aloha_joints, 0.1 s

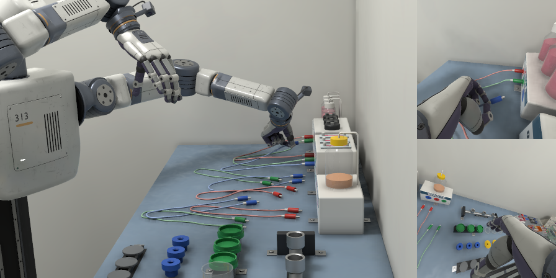R joints 124 8 -79 95 -92 101 -93, 444 77 345, 0 0 -100, 100 0 0, 96, tips 15 -12 123, 21 106 124, 4 106 125, -13 107 122, -28 104 102. L joints 14 91 -26 80 56 -102 159, 324 767 42, 14 40 -91, 94 -33 -1, 0, tips 18 -37 106, 19 -52 108, 7 -43 67, -10 -41 60, -22 -41 54. Torso joints 625. Base. Camera 1456 -972 614, -62 74 -25, 78 63 -5
[0.238, 1.590, -0.455, 1.401, 0.974, -1.773, 2.774, 0.00, 0.018, -0.037, 0.106, 0.019, -0.052, 0.108, 0.007, -0.043, 0.067, -0.010, -0.041, 0.060, -0.022, -0.041, 0.054, 2.172, 0.135, -1.377, 1.662, -1.598, 1.761, -1.622, 1.00, 0.015, -0.012, 0.123, 0.021, 0.106, 0.124, 0.004, 0.106, 0.125, -0.013, 0.107, 0.122, -0.028, 0.104, 0.102, 0.625, 0.000, 0.000, 0.000]

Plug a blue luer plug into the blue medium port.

[0.201, 1.768, -0.590, 1.493, 1.103, -1.569, 2.742, 0.00, 0.018, -0.040, 0.105, 0.019, -0.050, 0.106, 0.007, -0.043, 0.067, -0.010, -0.041, 0.060, -0.021, -0.040, 0.054, 2.172, 0.135, -1.377, 1.662, -1.598, 1.761, -1.621, 1.00, 0.015, -0.012, 0.123, 0.021, 0.106, 0.124, 0.004, 0.106, 0.125, -0.013, 0.107, 0.122, -0.028, 0.104, 0.102, 0.625, 0.000, 0.000, 0.000]
